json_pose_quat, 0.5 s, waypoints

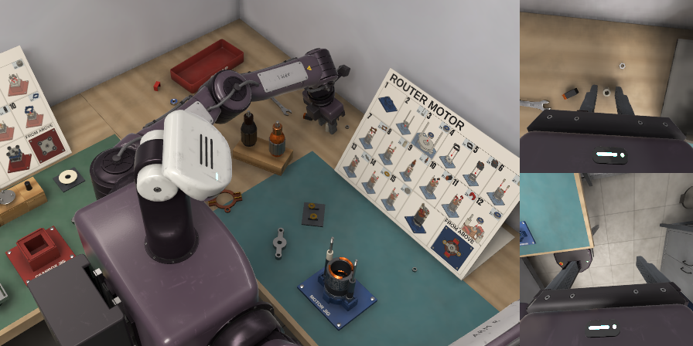R 368 -491 338, 0 0 -100, 0 -100 0, 110. L 717 377 22, 26 1 -97, 4 -100 0, 32. Base. Camera -169 -537 1269, 38 53 -75, 81 -59 0
{"right": {"position": [0.368, -0.491, 0.338], "rotation": [0.001, -1.000, 0.000, 0.001], "gripper": 0.110}, "left": {"position": [0.717, 0.377, 0.022], "rotation": [0.004, -0.991, -0.021, -0.130], "gripper": 0.032}, "base": [0.000, 0.000, 0.000]}

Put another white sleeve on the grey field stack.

{"right": {"rotation": [0.001, -1.000, 0.000, 0.000]}, "left": {"position": [0.717, 0.377, 0.024], "gripper": 0.000}}
